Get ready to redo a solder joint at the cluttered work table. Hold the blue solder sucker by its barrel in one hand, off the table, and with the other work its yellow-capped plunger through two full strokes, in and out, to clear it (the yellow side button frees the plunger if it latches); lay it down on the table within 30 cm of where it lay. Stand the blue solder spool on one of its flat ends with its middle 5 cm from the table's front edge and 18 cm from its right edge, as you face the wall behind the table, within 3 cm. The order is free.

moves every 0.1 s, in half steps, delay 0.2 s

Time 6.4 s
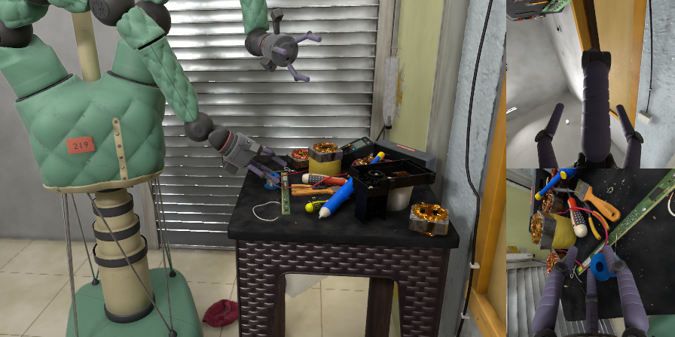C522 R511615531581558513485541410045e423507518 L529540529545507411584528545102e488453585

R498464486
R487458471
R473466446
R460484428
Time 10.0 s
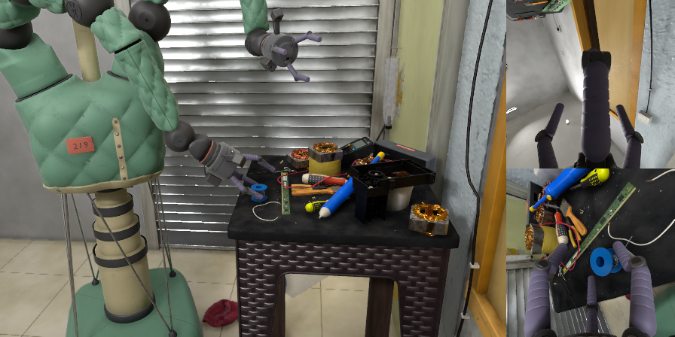C522 R501616514581558513485541410076e415506503 L529540529545507411584528545102e488453585

R468436488499498499500 L495530488548556506500
R457426476496498498500 L492538488559576501465
R447428462487498498500e439398482 L493544490564588494500
R437440441479496497500e425408473 L493546493560598484500
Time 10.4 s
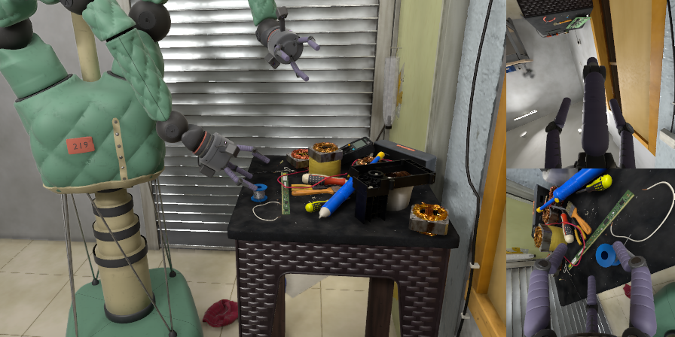C522 R497608513581557513485541410076e412500502 L527542527525525407592524531068e485449585

R428454422470496497500 L495546494557602476500
R423466408463494495500 L495548494548606470500
R419474401461494495500 L495544494542606466500
R418476396459494493500 L497544494532608461500
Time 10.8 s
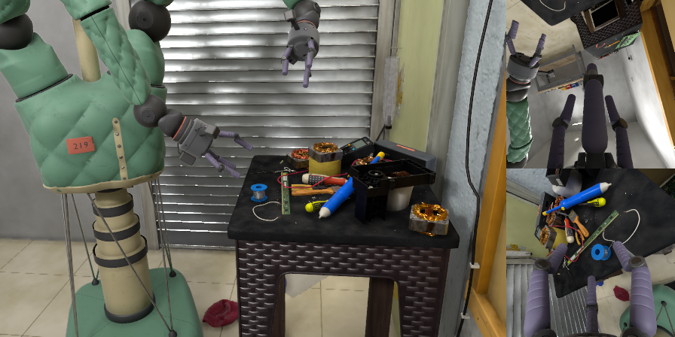C522 R485597503582557507487530405076e403488496 L525549525480555419598511484059e489449582

R421478396459494493500 L500544494525608459500
R419478398458494495500 L503542495517610458500
R421478399458496495500 L505542493511612458500
R419476398458496495500 L506540492505612461500
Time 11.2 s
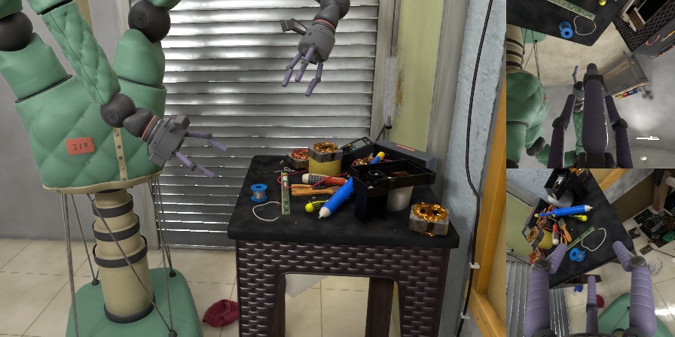C522 R472593487584554497491507401076e389484489 L524556524454575452572499431059e496454574

R421476399458496495500 L508540491499612463500
R422478401461494495500 L509540489493614466500
R427480409463494495500 L509540489490614468500
R443486427469496495500 L511540488487614474500
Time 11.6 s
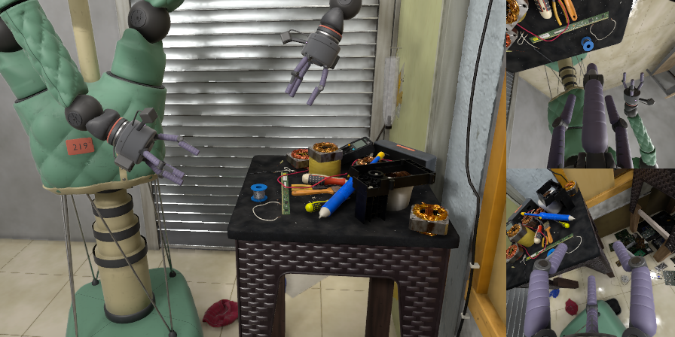C522 R458588470586549486494484402076e374482483 L524562523453587485515491402059e499458564

R462490448479498497500 L513540488487614477500
R482496471487500498500 L515540487486616481500
R494500484494500500500 L516540488487618482500
L515540487490618485500
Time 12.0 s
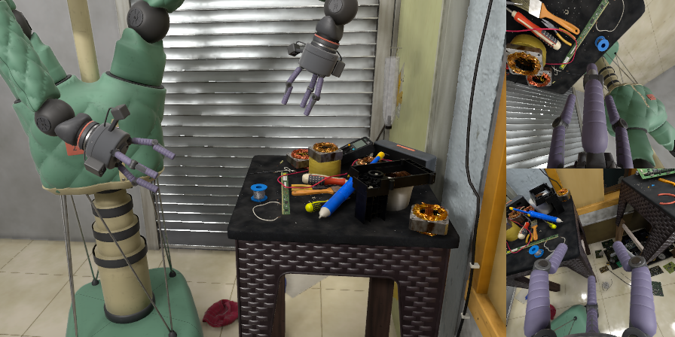C522 R448585459587544480495468405076e363482479 L525568521464593506451487414059e500460557

L516540485491618487500
L515540484495618488500
L518542484498618489500
L519542486501618486500
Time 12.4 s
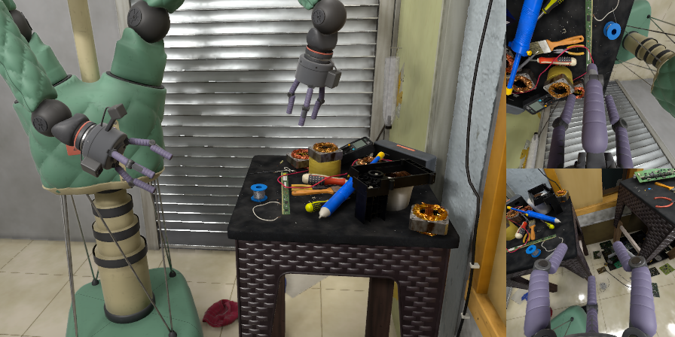C522 R447585458588544480495466406076e362482479 L527574520481596519407489464059e499461552

L521542484502618485500
L524540484505616482500
L524540482507616478500
L527542482510614472500
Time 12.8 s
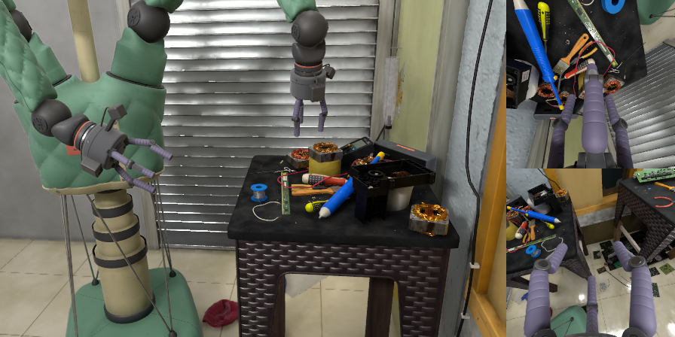C522 R448585458588544480495466406076e362482479 L529581518504597525405496530059e497462548

L528542480509612468500
L527540479508604464500e453494528
L525536480504596462500e445502544
L521534481502586460500e432518553
